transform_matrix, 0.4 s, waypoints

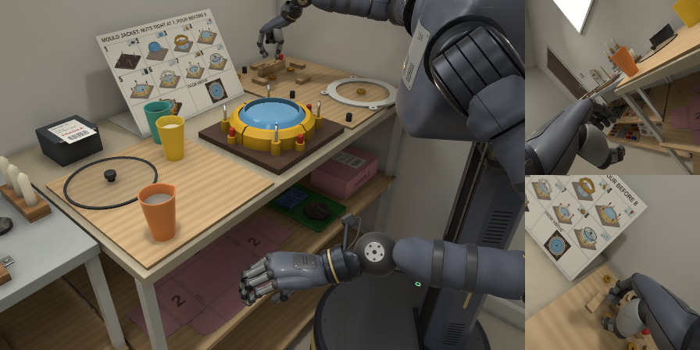R 485 -562 921, -1 1 -100, 96 -29 -1, 26, tips 15 26 125, 24 67 126, 7 67 125, -10 40 66, -22 39 59. L 374 354 781, 50 7 -87, -86 -11 -50, 44, tips 15 -18 124, 21 -76 125, 4 -77 125, -12 -77 121, -27 -78 109. Base. Camera 291 866 1396, 13 -82 -56, -99 -15 -1
right matrix: 0.288 0.958 -0.006 0.485 0.958 -0.288 0.007 -0.562 0.005 -0.008 -1.000 0.921; gripper: 0.026; thumb: 0.015 0.026 0.125; index: 0.024 0.067 0.126; middle: 0.007 0.067 0.125; ring: -0.010 0.040 0.066; little: -0.022 0.039 0.059
left matrix: 0.132 -0.857 0.497 0.374 -0.991 -0.114 0.066 0.354 0.001 -0.502 -0.865 0.781; gripper: 0.044; thumb: 0.015 -0.018 0.124; index: 0.021 -0.076 0.125; middle: 0.004 -0.077 0.125; ring: -0.012 -0.077 0.121; little: -0.027 -0.078 0.109
base: 0.000 0.000 0.000

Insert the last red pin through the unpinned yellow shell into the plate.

right matrix: 0.461 0.887 -0.005 0.469 0.887 -0.461 -0.002 -0.725 -0.004 -0.003 -1.000 0.915; thumb: 0.015 0.027 0.124; middle: 0.007 0.068 0.125; ring: -0.010 0.041 0.065; little: -0.021 0.039 0.059
left matrix: 0.132 -0.857 0.497 0.374 -0.991 -0.115 0.066 0.354 0.001 -0.502 -0.865 0.780; little: -0.027 -0.079 0.109
